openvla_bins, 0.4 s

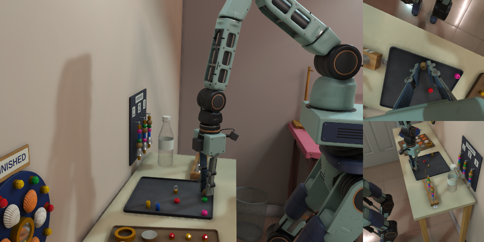R 79 209 1105, -4 97 23, 48 22 -85, 22. Base. Camera 499, 4 -97 -24

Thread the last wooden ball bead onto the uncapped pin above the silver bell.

126 74 140 126 159 135 0 128 128 128
